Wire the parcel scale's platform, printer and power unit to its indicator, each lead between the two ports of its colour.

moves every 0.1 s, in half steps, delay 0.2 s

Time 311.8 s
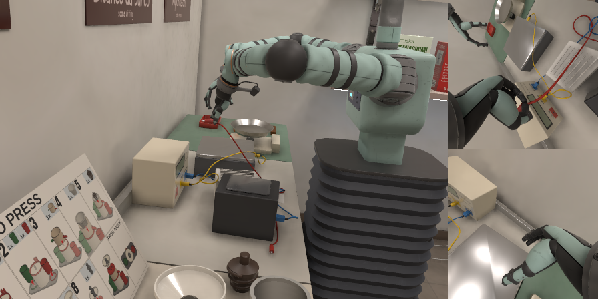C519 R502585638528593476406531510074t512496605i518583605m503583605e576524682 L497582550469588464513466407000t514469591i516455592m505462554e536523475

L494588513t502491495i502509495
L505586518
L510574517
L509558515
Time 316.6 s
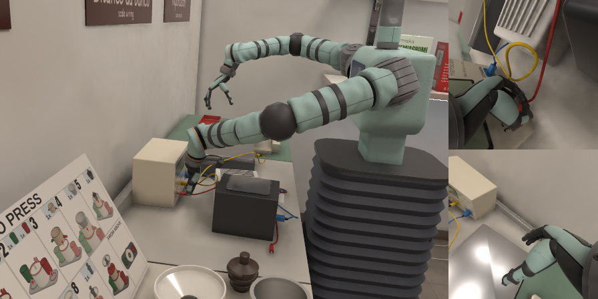C519 R502585638528593476406531510074t512496605i518583605m503583605e576525681 L482638540477591465500464407000t515468590i517455592m505462553e537560487

L484496497
L481496498
hold
hold
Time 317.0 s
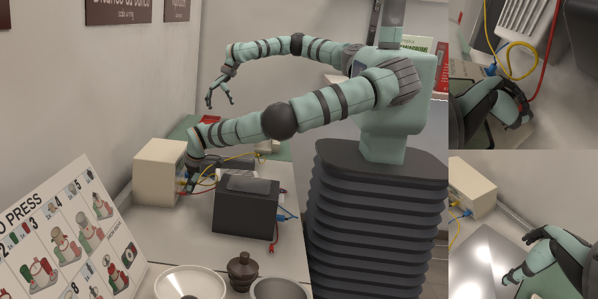C519 R502584638528593476406531510074t512496605i518583605m503583605e576525681 L482637540477591465499464407000t516468590i517455592m505462553e537560489

hold
hold
L495498498
L504498500
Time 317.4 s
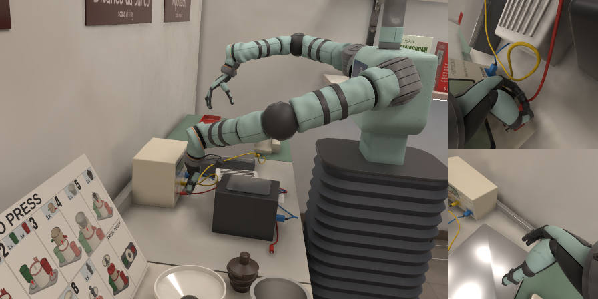C519 R502584638528593476406531510074t512496605i518583605m503583605e576525681 L482637541477591465499464407000t516468590i517455592m505462553e537560489

L506500501t500490495i501510494
Li501509494
hold
hold
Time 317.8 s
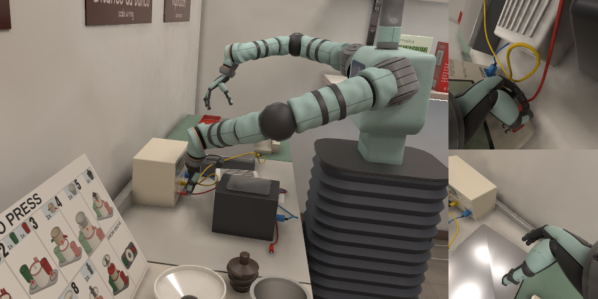C519 R501585638529593476406532510074t512496605i518583605m503583605e575525681 L482638541477591465500464407000t516468590i516455592m505462553e537560488

hold
Lt500493497i501507496
L505498498t500496498i501504497
L510498498i501504498e498496499
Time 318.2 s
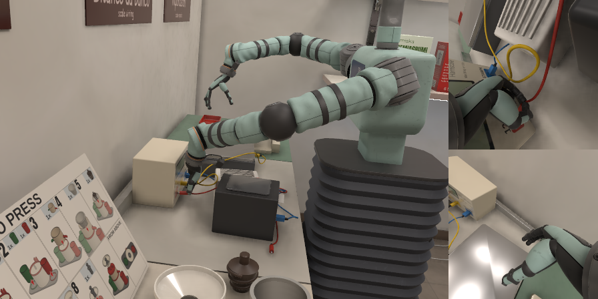C519 R502585638528593476406531510074t512496605i518583605m503583605e576524682 L482637541477591465500464407000t515468590i516455592m505462553e537560488

L512496497m500500501e499494497
L509494495e500496496
L506496496
L505496498
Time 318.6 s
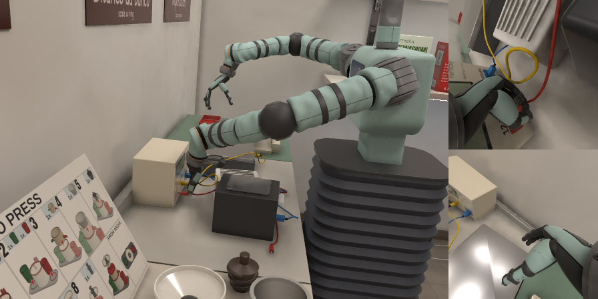C519 R501585638528593476406531510074t512496605i518583605m503583605e576524682 L483638541477591465500464407000t515469591i516454592m505462553e537558487

hold
hold
hold
L500494496
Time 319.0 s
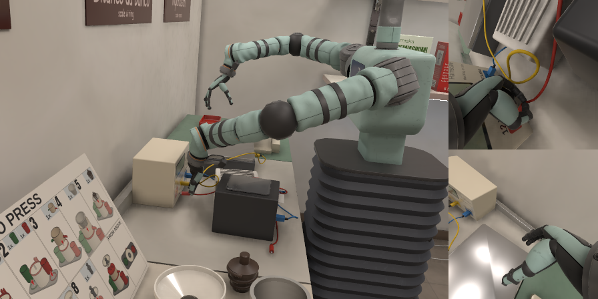C519 R501585638528593476406531510074t512496605i518583605m503583605e576524682 L484637540477591465500464407000t515469591i516454592m505462554e537558486

L498494495500502500500
L497494497
L498496499
hold
hold
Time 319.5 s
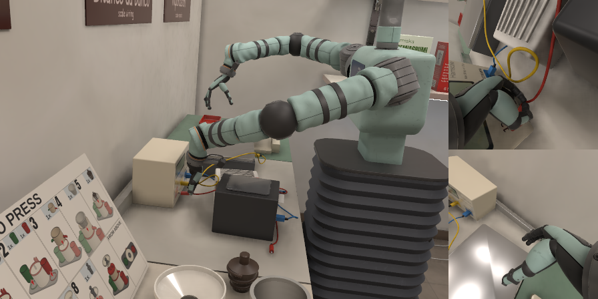C519 R502585638528593476406531510074t512496605i518583605m503583605e576524682 L483637540477591465499464407000t515469591i516454592m505462554e537558486

hold
L503496497500506504500
L503496497501510507500
L503498497500510509500
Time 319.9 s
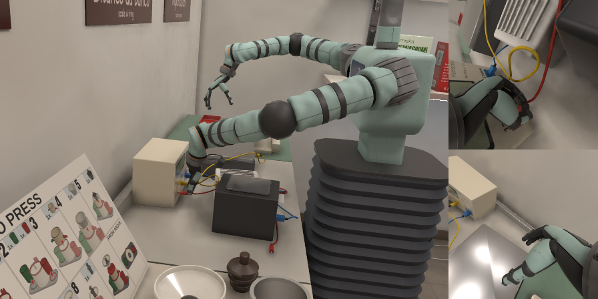C519 R501585638528593476406531510074t512496605i518583605m503583605e576524682 L483637540476591465498464407000t515469591i516454592m505462554e537558486

L503498497499510508500
L503496499499510506500
L503496499499508506500
L503498499500506504500
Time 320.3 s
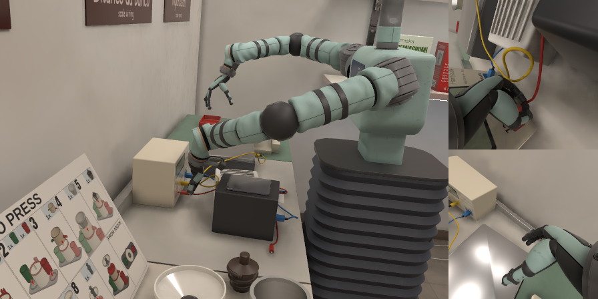C519 R502585638528593476406531510074t512496605i518583605m503583605e576524682 L483637540468589467493463407000t515469591i516454592m505462554e538558484

hold
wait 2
L502498501
L499498502
L496498500
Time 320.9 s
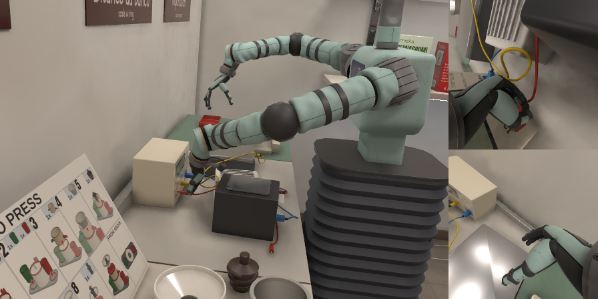C519 R501585638528593476406531510074t512496605i518583605m503583605e576524682 L483637540465588468491463408000t515469591i516454592m505462554e538558483

L494496499
L494496499
Lt500495498
Lt500494497i501506496
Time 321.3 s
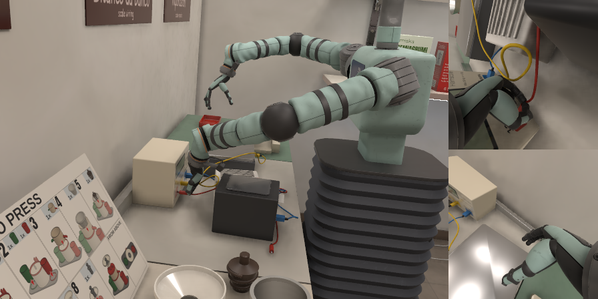C519 R502585638528593476406531510074t512496605i518583605m503583605e576524682 L482637540465588468491463408000t515469591i516454592m505462554e538559484

Lt500493497i501507496
Lt500492496m500500499
Lt501490495i502509494
L496498498t501489494i502511493
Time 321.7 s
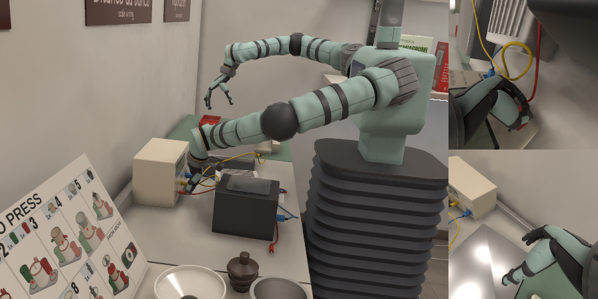C519 R502585638528593476406531510074t512496605i518583605m503583605e576524681 L481637540465588468491463408000t515469590i516454592m505462554e538559485

L492498499
L487496499t501489494
L487496499
hold
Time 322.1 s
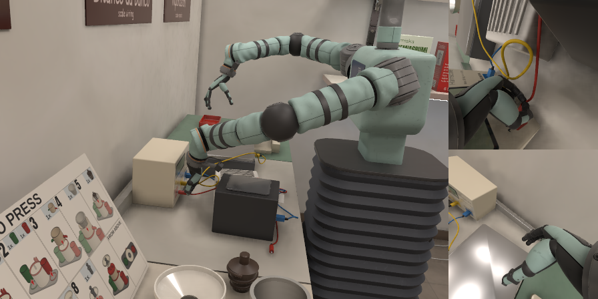C519 R502585638528593476406531510074t512496605i518583605m503583605e576524681 L481637540465588468491463408000t516468590i516455592m505462553e538559485

L494496499
hold
hold
L501496498
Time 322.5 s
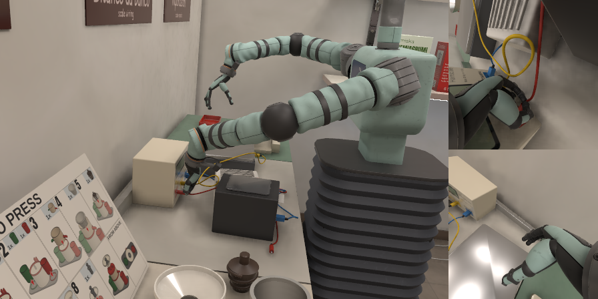C519 R502585638528593476406531510074t512496605i518583605m503583605e576525681 L480637540465588468491463408000t516468590i517455592m505462553e537559486

L503496499t499494497i500507496m500500502
L503498499t499502500i499498499m500500505
L503496499t498508501i498491500m500502507
L503486499t499509501i499489500m500501505
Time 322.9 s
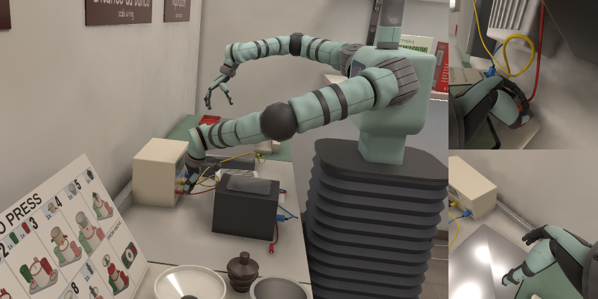C519 R502585638528593476406531510074t512496605i518583605m503583605e576525681 L480637540465588468491463408000t516468590i517455592m505462553e537559486

L505474498t499508500i499490500
L510460498t499504500i499496500m500500502
L512446497t500501500m500500503
L510430498
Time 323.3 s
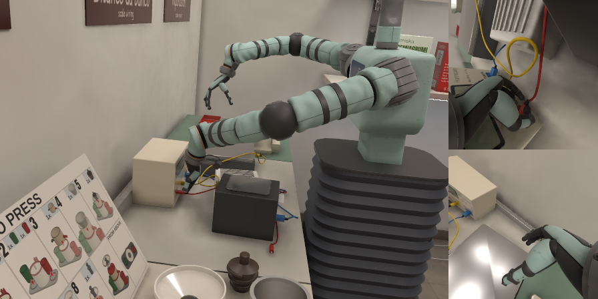C519 R501585638528593476406532510074t512496605i518583605m503583605e576524682 L480636540465588468491463408008t515475591i515446592m505464559e537558485

L507418499
L505412498
L503412499e491446490
L503418499
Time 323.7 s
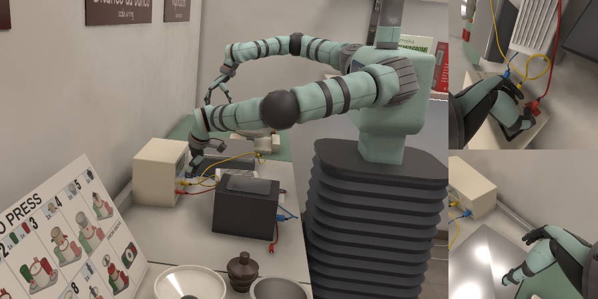C519 R502585638528593476406531510074t512496605i518583605m503583605e576524682 L482620540464588468491463408011t514477591i514444591m505464562e536549479

L503428499
L501440498
L503456499
L503474499
